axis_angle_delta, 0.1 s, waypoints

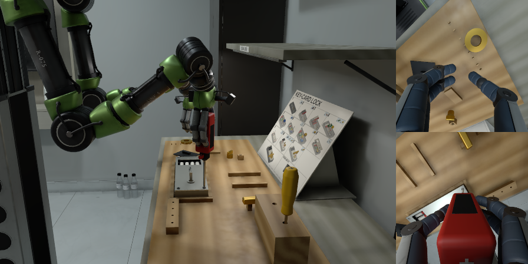R 508 -170 197, 2 -2 -100, -42 -91 1, 35, tips 0 -24 143, 12 30 146, -12 28 146. L 488 318 96, 0 1 -100, 66 75 0, 21, tips 0 20 145, 12 -19 146, -12 -19 146. Base. Camera 439 -1056 465, 5 96 -27, 100 -5 0

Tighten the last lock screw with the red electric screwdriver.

right position: 0.0 0.0 -0.2; rotation: 0.43 0.08 0.90 1.1; gripper: 2.0; thumb: 0.0 3.4 -1.6; index: 0.0 -3.1 -1.0; middle: 0.0 -3.3 -1.2
left position: 0.1 0.0 0.0; gripper: 2.1; thumb: 0.0 0.0 0.0; index: 0.0 0.0 0.0; middle: 0.0 0.0 0.0
base: 0.0 0.0 0.0
